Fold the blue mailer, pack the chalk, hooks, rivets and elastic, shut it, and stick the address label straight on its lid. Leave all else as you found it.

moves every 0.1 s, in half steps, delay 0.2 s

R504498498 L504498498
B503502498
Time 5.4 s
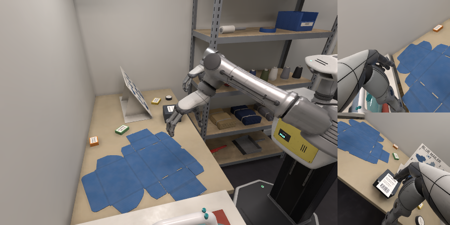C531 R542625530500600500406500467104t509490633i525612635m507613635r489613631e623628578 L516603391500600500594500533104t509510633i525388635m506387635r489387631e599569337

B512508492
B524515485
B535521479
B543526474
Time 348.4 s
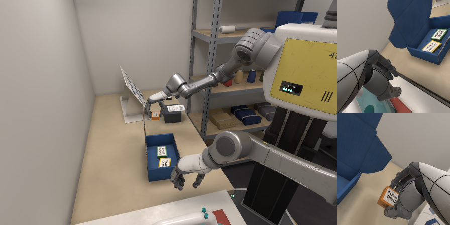C531 R480643475485599499401485491040t512512634i525569635m506568635r489568631e587598525 L517634354500600501596500472027t515471634i524428636m507427635r488427631e613581294

R524500395499508498500t501522497e468564438
R521500394499508498500t501522497e462566429
R521500394500508500500t501522497e461564421
R522500396500508500500t501522497e461560415
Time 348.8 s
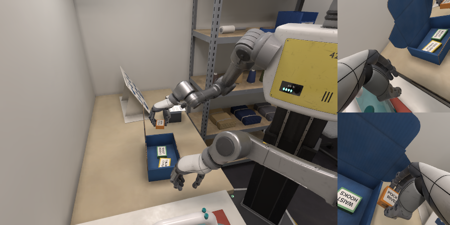C531 R487644453486599500401486498040t512512634i525569635m506568635r489568631e586613513 L517635354501600501596500472027t515471634i524428636m507427635r488427631e612580294

R520500397499508498500t501522497e461556410
R520504395499508498500t501522497e463552405
R520506395499508498500t501522497m500495498e468546401
R519518404500506500500t501522497e480536409
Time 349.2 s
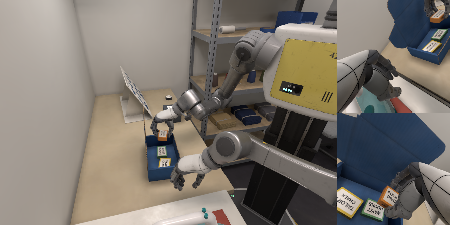C531 R490644433486599500401486504040t512512634i525569635m506568635r489568631e578626494 L517635354501600501596500472027t515471634i524428636m507427635r488427631e612581294

R519536414500506500500t501522497e494528422
R514560440499504498500t501522497e508516451
R507584475t501522497e521504489
R503582497t501522497e523500508
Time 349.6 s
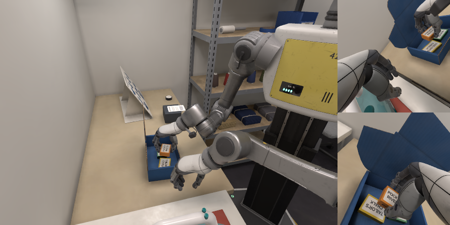C531 R494651410486599501402486510040t512512634i525569635m507568635r489568631e575635475 L517635354500600501596500472027t515471634i524428636m507427635r488427631e612581294

R503560503t501522497e514500507
R503532503t501522497e508498503
R503512503t501522497e503498501
R503500501t501522497e498500501
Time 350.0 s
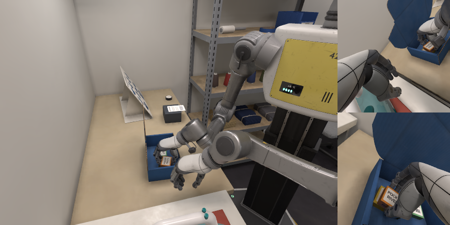C531 R494666408487599502401487510040t512512634i525569635m507568635r489568631e579635474 L517635354500600501596500472027t515471634i524428636m507427635r488427631e612581294

Rt501522497
Rt501522497
Rt500511499i499495499m500497499r500498499
Rt500501500i500500501m500499500r500500501
Rt500499500i500501500m500501500r500501500
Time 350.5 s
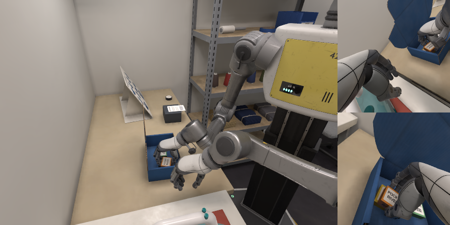C531 R494667408487599501401487510041t512512634i525569635m507568635r489568631e579635474 L517635354500600501596500472027t515471634i524428636m507427635r488427631e612581294

hold
Rt500499500i500501499m500501500r500501499
Rm500501500r500502500
Rt499496500i500505500m500505500r500505500
Ri500512500m500512500r500511500
Rt499495500i500517500m500517500r500516500
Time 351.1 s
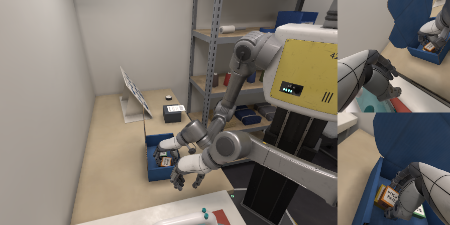C531 R494667408487599501401487510045t512509634i525571635m507570636r489570631e579635474 L517635354500600501596500472027t515471634i524428636m507427635r488427631e612581294

Rt499494500i500516500m500517500r500518500
Rt499494500i499512500m500513500r500514500
Rt500497500r500508500
Rt500501500
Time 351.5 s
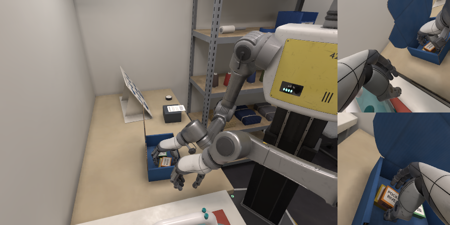C531 R494667408487599501401487510069t511503634i525589635m507588636r489588632e579635474 L517635354500600501596500472027t515471634i524428636m507427635r488427631e612581294

Ri500501500
Rt500503500
hold
Rt500503500
Rt500503500
Rt501503500
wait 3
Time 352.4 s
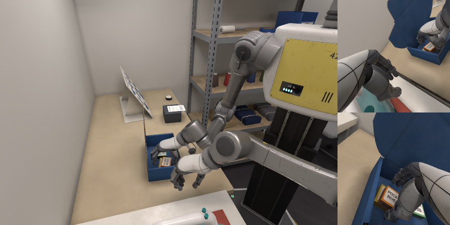C531 R494667408487599501401487510073t511506634i525595635m507595636r489595632e579635474 L517635354500600501596500472027t515471634i524428636m507427635r488427631e612581294

R503474501
R503428501
R502406514500504500500e475500491
R504416542500508500500e481496506
R505440569500514500500e501492523
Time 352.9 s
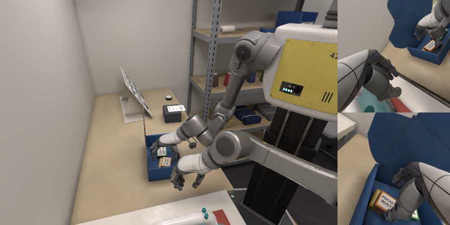C531 R494660408486599501401486510073t511506634i525595635m507595636r489595632e578635474 L517635354500600501596500472027t515471634i524428636m507427635r488427631e612581294

R506464593499518498500e519488540
R506480605499520498500e530484548
R508488609499520498500e536480550
R506492610501520497500e538478549
